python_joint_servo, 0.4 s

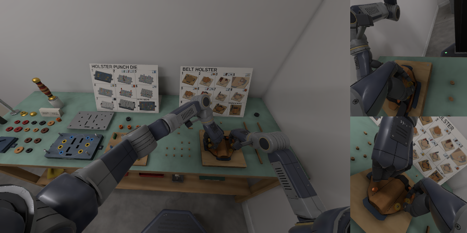R joints 83 38 -86 106 40 -68 -1, 466 -272 47, 0 1 -100, 97 24 0, 4, tips 15 33 124, 16 60 124, 7 45 63, -10 42 56, -22 42 51. L joints -20 64 -49 32 80 -88 -92, 454 -155 49, 0 0 -100, 70 71 0, 3, tips 17 -33 123, 16 -60 124, 7 -43 64, -10 -41 57, -21 -41 52. Torso joints 601. Base. Head 3 48. Camera 112 3 640, 67 4 -74, 5 -100 0
right.servo_j([1.455, 0.657, -1.502, 1.849, 0.692, -1.179, -0.009])
right.gripper.move(0.004)
right.move_thumb(0.015, 0.033, 0.124)
right.move_index(0.016, 0.060, 0.124)
right.move_middle(0.007, 0.045, 0.063)
right.move_ring(-0.010, 0.042, 0.056)
right.move_little(-0.022, 0.042, 0.051)
left.servo_j([-0.349, 1.121, -0.850, 0.561, 1.388, -1.535, -1.614])
left.gripper.move(0.003)
left.move_thumb(0.017, -0.033, 0.123)
left.move_index(0.016, -0.060, 0.124)
left.move_middle(0.007, -0.043, 0.064)
left.move_ring(-0.010, -0.041, 0.057)
left.move_little(-0.021, -0.041, 0.052)
torso.move(0.601)
base.move(0.000, 0.000, 0.000)
head.move(0.052, 0.838)

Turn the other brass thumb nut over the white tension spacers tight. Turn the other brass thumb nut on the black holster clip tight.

right.servo_j([1.455, 0.663, -1.502, 1.843, 0.703, -1.177, -0.024])
right.gripper.move(0.000)
right.move_thumb(0.015, 0.034, 0.123)
right.move_middle(0.007, 0.044, 0.063)
right.move_ring(-0.010, 0.043, 0.056)
left.servo_j([-0.354, 1.126, -0.849, 0.550, 1.391, -1.535, -1.617])
left.gripper.move(0.000)
left.move_thumb(0.017, -0.035, 0.123)
left.move_index(0.016, -0.059, 0.124)
left.move_middle(0.007, -0.044, 0.063)
left.move_ring(-0.010, -0.042, 0.056)
left.move_little(-0.021, -0.042, 0.051)
head.move(0.054, 0.838)
